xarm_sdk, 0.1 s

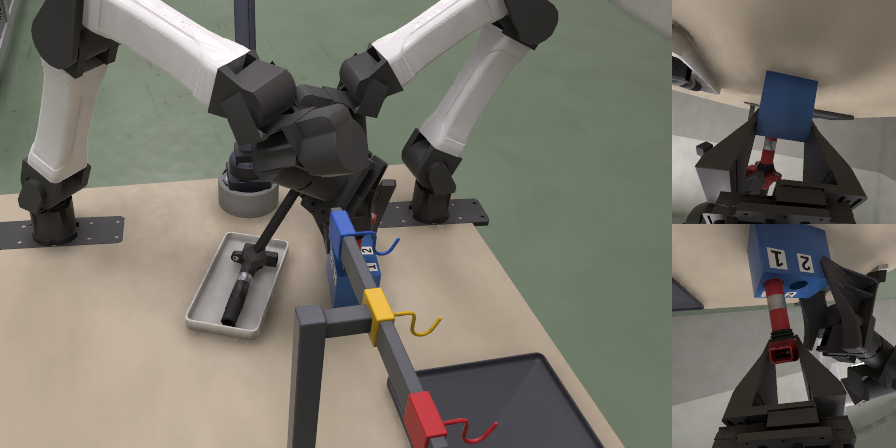R 270 113 146, -37 74 -56, -89 -45 0, 30. L 199 128 52, 81 -6 -58, 7 100 0, 60. Camera 980 -92 685, -78 20 -59, 19 98 7
right.set_servo_cartesian([270.2, 112.7, 146.2, 179.8, 55.7, -63.6])
right.set_gripper_position(337)
left.set_servo_cartesian([199.0, 127.7, 52.4, -179.5, 54.7, 176.4])
left.set_gripper_position(678)

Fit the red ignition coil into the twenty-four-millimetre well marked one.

right.set_servo_cartesian([269.9, 113.2, 140.7, 179.8, 55.8, -63.4])
right.set_gripper_position(222)
left.set_servo_cartesian([198.7, 127.9, 52.2, -179.5, 54.8, 176.4])
left.set_gripper_position(564)
